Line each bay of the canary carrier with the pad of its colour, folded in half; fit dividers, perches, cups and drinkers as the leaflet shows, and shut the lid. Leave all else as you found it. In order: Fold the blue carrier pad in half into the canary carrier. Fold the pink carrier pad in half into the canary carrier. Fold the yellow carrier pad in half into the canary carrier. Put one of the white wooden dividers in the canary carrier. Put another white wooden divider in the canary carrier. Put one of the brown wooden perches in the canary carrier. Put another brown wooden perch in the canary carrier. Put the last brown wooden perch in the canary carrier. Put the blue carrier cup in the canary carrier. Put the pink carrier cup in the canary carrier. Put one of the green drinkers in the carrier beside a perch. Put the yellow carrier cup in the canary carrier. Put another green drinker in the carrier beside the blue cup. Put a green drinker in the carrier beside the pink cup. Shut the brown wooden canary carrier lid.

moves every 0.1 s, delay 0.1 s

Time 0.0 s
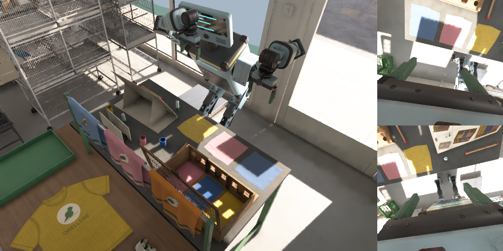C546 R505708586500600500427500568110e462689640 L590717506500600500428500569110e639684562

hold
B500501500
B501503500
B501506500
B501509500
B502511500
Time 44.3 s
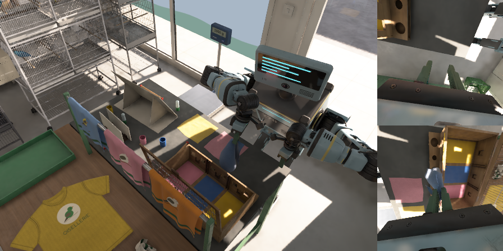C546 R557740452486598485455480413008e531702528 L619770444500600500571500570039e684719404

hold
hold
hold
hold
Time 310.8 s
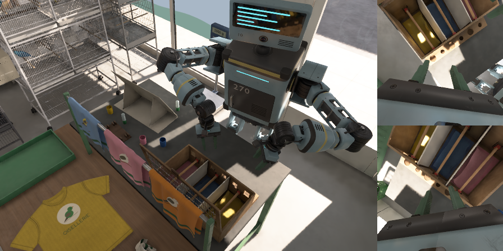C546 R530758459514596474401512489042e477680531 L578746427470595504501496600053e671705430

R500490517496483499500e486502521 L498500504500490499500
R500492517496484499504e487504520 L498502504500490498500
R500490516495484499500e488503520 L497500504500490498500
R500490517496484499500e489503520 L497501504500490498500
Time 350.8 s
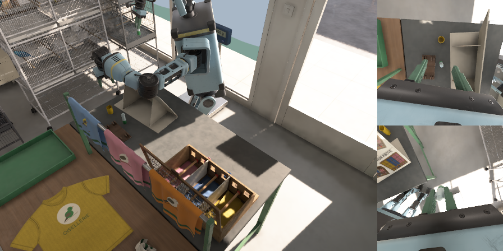C546 R412725707479597485441500581021e472682773 L384740564488598517582500557061e454702509

B503493490
hold
hold
hold
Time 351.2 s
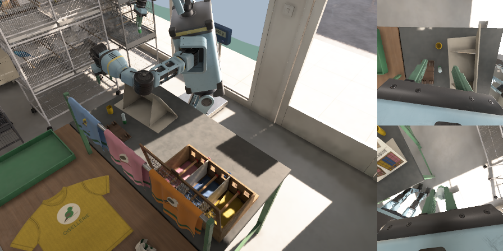C546 R413725712479597485443500582021e475682777 L381740570488598518584500554061e448702515

hold
hold
hold
hold
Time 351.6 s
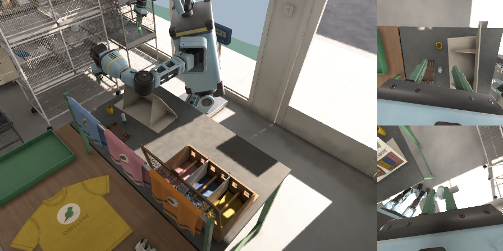C546 R413725712479597485443500582021e475682777 L381740569488598518584500554061e448702514

L498509501
L496518504
L494527506
L492533507
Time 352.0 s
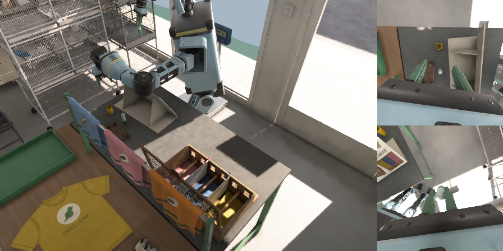C546 R413725712479597485443500582021e475682777 L380745571488598518584500554061e448704515

L492536506
L492536507
L492536507
L492536507e494512508
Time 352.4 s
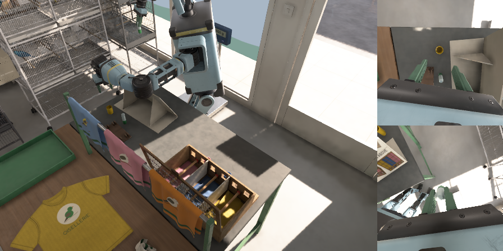C546 R413725712479597485443500582021e475682777 L377761574488598518584500554061e445710518

L492536508e494511509
L492536507
L493536507500499500500
L493537506
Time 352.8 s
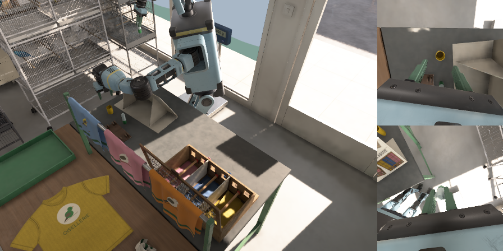C546 R413725712479597485443500582021e475682777 L373777577488598518584500555061e443716522

L495536505
L498537504
L500537503
L500536503
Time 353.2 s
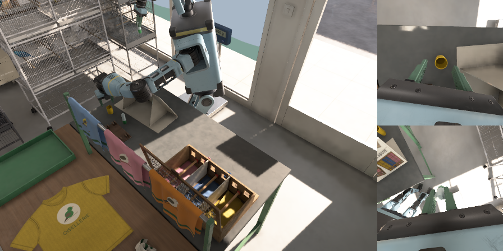C546 R413725712479597485443500582021e475682777 L371794579488598518584500555061e441724527

L500528502e499510506
L500519502e499505504
L500510500
hold
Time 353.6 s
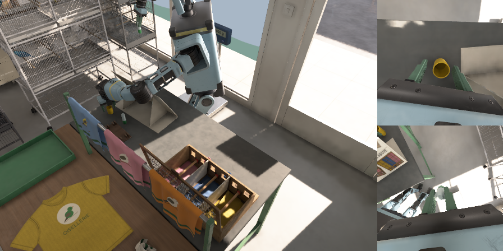C546 R413725712479597485443500582021e475682777 L371804580488598518583500555061e440729530

hold
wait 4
L500499499
hold
hold
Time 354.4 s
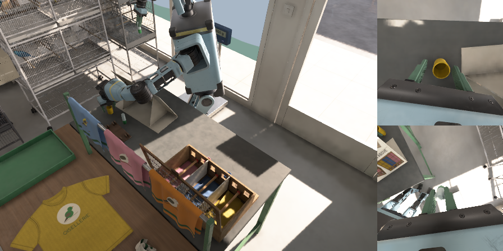C546 R413725712479597485443500582021e475682777 L372805580488598518583500555061e440729530

hold
L501500500500500500496
L502500501
hold
L501501500
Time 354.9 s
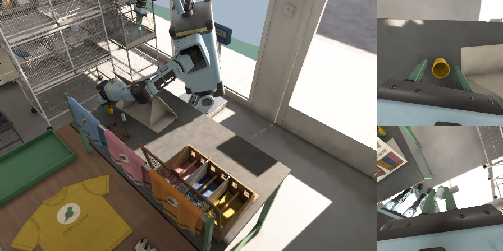C546 R413725712479597485443500582021e475682777 L372805580488598518583500555061e440729529

hold
hold
L500499500500500500496
hold
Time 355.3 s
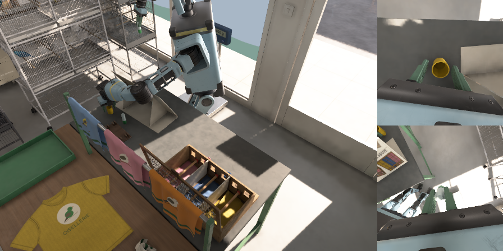C546 R413725712479597485443500582021e475682777 L372805580488598518583500555053e440729529

L500500500500500500496
hold
L500500500500500500496
L500500500
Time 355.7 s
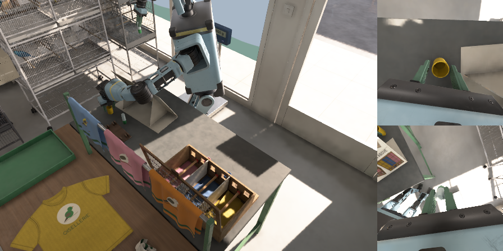C546 R413725712479597485443500582021e475682777 L372805580488598518583500555049e441729529

L500500500500500500496
hold
L500500500500500500496
hold
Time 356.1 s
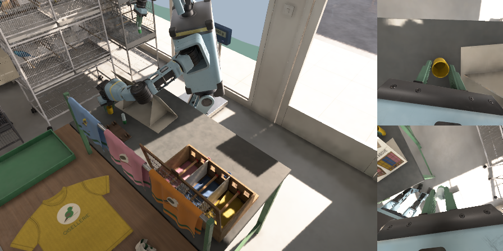C546 R413725712479597485443500582021e475682777 L372805580488598518583500555038e441729529

L500500500500500500496
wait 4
L500490498500500500506
L499479496
L499469493
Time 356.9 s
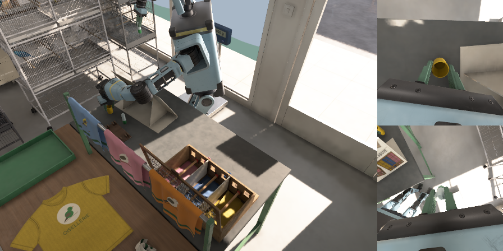C546 R413725712479597485443500582021e475682777 L372802579488598518583500555037e441729529

L500463491501499500500
L501462486501498500500
L502463482500497500500
L504465478500496500500e510481483
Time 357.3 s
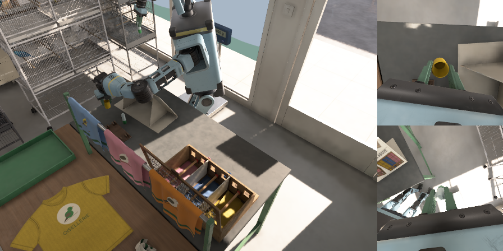C546 R413725712479597485443500582021e475682777 L372786574487597518582500557037e443722523

L505466476500496500500
L509469476500494500500
L515473476500491500500
L524481476500488499500
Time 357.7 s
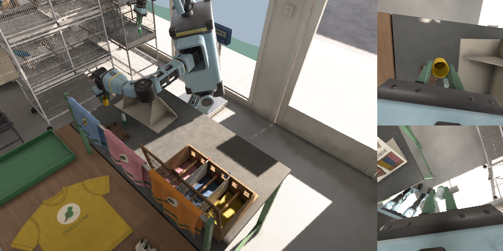C546 R413725712479597485443500582021e475682777 L376772564485597517577501564037e448715515

L531489477500485499500
L534493478500484500500
L535493478500484500500
L535493478501484499500
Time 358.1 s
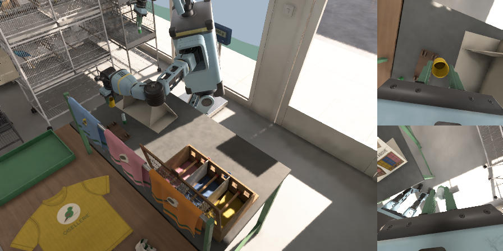C546 R413725712479597485443500582021e475682777 L389767554482597513561501580037e462711505

L535494479501484499500
L535494479500484500500
L534493479500484500500
L527495483500487499500
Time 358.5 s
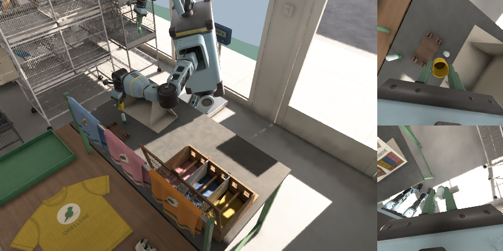C546 R413725712479597485443500582021e475682777 L405764544479597509539500592037e478708497

L518497489500492499500
L508499494500496500500
hold
hold
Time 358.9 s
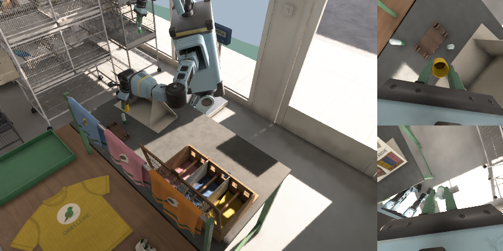C546 R413725712479597485443500582021e475682777 L412762540478597507529499596037e488705495

hold
L500499500
B499502504
B496508514
B493515529
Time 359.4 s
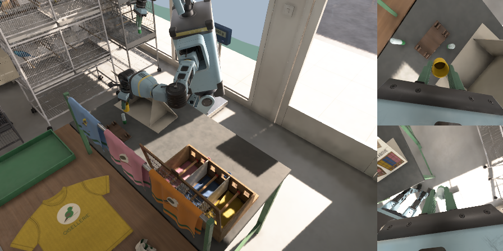C546 R412725710479597485443500582021e475682777 L413762539479597507528500596037e489705494

B489522543
L501501497 B486527552
B485530557
B485530557
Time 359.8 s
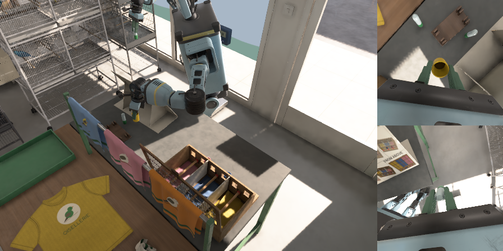C546 R409725690481597483434500575021e463682763 L429762519478597504517500599037e511705484

B486527553
B488523544
B492516532
B496508517
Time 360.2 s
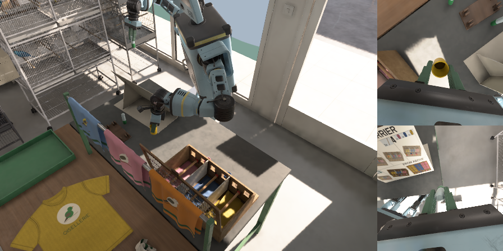C546 R409724658484597480422500562021e450682741 L458762494477597501500499600037e542705474

hold
hold
hold
hold
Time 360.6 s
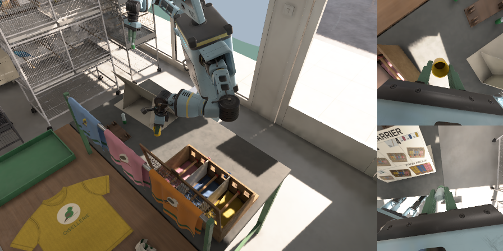C546 R409725656484597479421500561021e448682737 L461762492477597500498500600037e548705473

hold
hold
hold
hold
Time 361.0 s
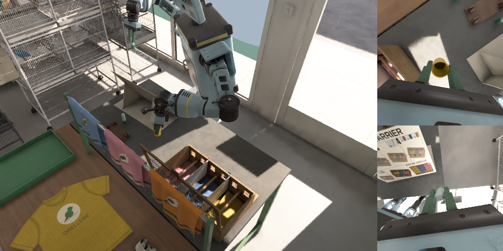C546 R409725656484597480421500561021e448682737 L461762492477597500498499600037e548705473

hold
hold
L508500494500497500500
L518501487500494500500
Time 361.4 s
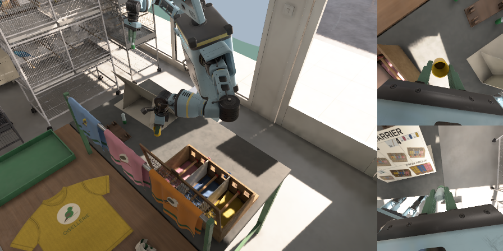C546 R409725656484597480421500561021e448682737 L461762492477597500497500600037e548705473

L528501480500491500500
L534501476500489500500
L536501474500489500500
L535502473500489500500
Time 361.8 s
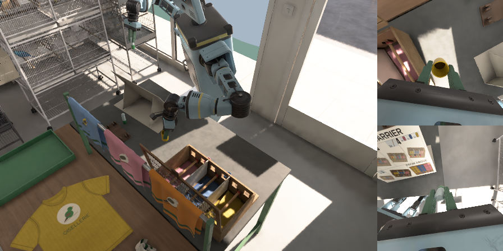C546 R409725656484597479421500561021e448682737 L474763483477597496483500599037e560701475

L536502473500488499500
L536501474500488499500
L535501474500488500500e529492515
L536501473500488500500e528493516
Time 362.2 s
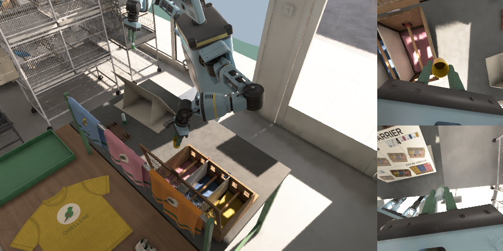C546 R409725656484597479421500561021e448682737 L489763471479597493466500594037e575696481

L536501473500488500500e525492516
L536502474500488500500e522493516
L536502474500488500500
L535501475500489500500
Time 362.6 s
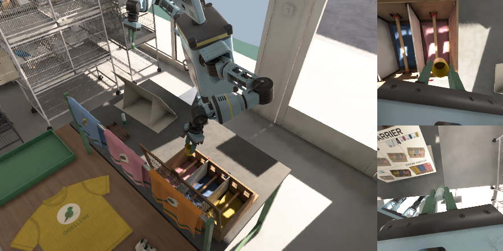C546 R409725656485597480421500561021e448682737 L505764459480597489449499586037e586693488

L538502477500491500500
L539503481500494500500
L540503482500496500500
L540504483500496500500e516500516
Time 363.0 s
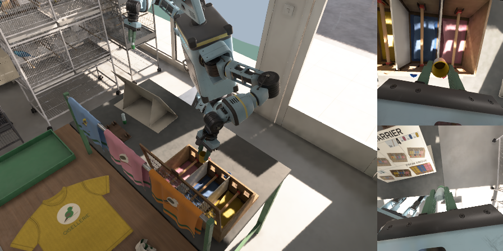C546 R409725656484597479421500561021e448682737 L520765451481597487440499580037e594690495

L540504484500496500500e515502515
L541504484500497499500e513501514
L541504484500497499500
L540504484500497500500
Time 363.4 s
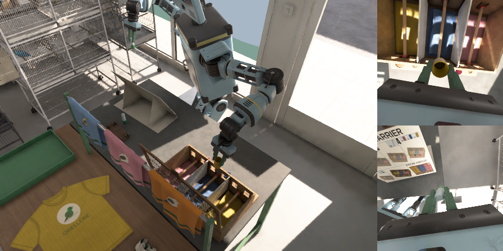C546 R409725656484597479421500561021e448682737 L540767443483598486435499576037e601690502

L540503484500497500500
L540503484500496500500
L541504484500496500500
L541505484500497500500
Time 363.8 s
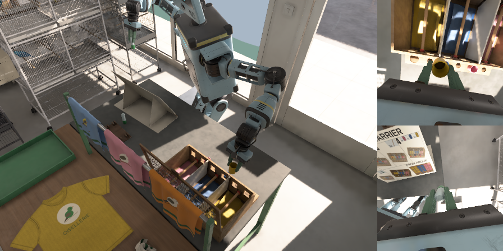C546 R409725656484597479421500561021e448682737 L558768435483597486431499572037e604691506

L539507484500497499500
L536511483500497499500
L528522484500498500500
L519532486
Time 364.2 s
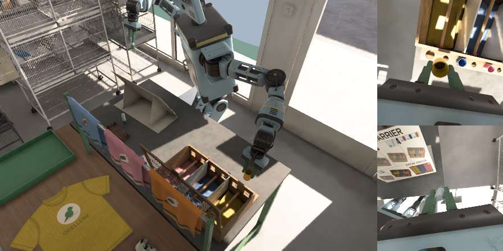C546 R409725656484597479421500561021e448682737 L575773428484598485428499569037e605694507

L512529489
L508520492
L504509496
hold
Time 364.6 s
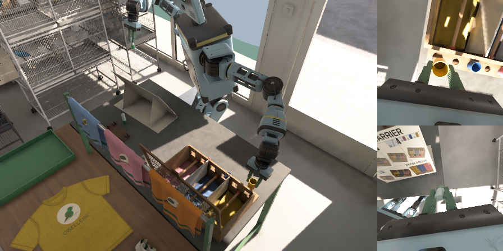C546 R409725656484597480421500561021e448682737 L580784424484598485428498569037e603702503

hold
hold
hold
L499505499
L498510498
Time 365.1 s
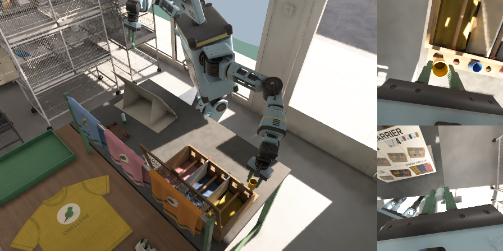C546 R409725656484597480421500561021e448682737 L580784424484598485428499569037e602702503

L498514497
L498517496
L498519497500499500500
L499519498
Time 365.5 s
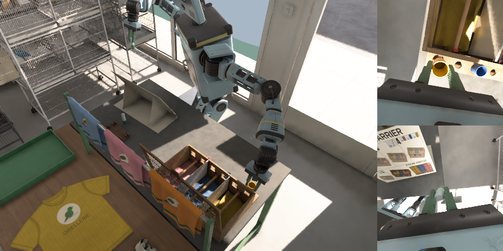C546 R409725656484597479421500561021e448682737 L579791423484598485428498569037e601705501

L499514499
L500509500
L500505500
hold
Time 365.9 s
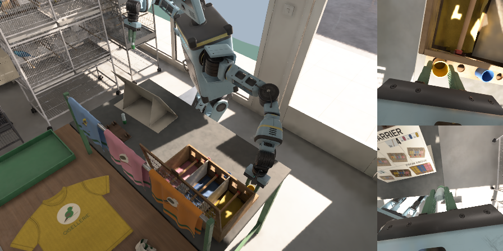C546 R409725656484597480421500561021e448682737 L579796422484598485427499569037e599709499

L500500500
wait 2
L501500500
L502500499
L501501499
L500503500
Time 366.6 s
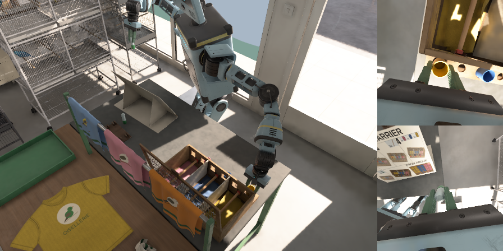C546 R409725656484597480421500561021e448682737 L579797422484598485427499569037e599709499

L500504500
L500504500
L500505500
L500505500
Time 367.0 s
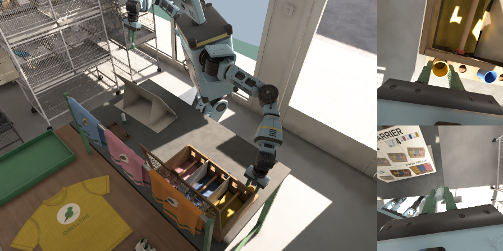C546 R409725656484597480421500561021e448682737 L579798422484598485427499569037e598710498

L499503500
hold
L500500500
hold
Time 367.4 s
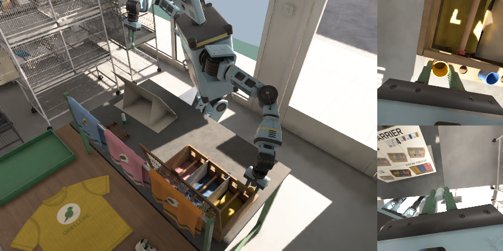C546 R409725656484597480421500561021e448682737 L579799422484598485427499569037e598711498

hold
L500502500
L500503500
L500504500
L501504500
L501504500
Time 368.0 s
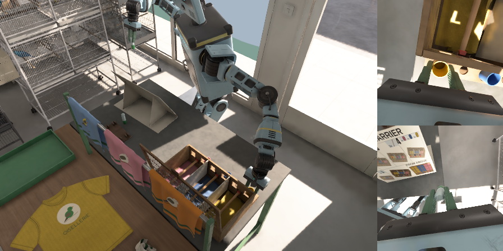C546 R409725656484597480421500561021e448682737 L579801422484598485427498569037e597711498

L500504500
L499504500
L500504500
hold
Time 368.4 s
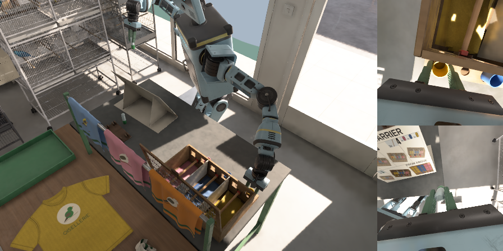C546 R409725656484597480421500561021e448682737 L579802422484598485427498569037e597713498

hold
hold
L500500500500500500518
hold
hold
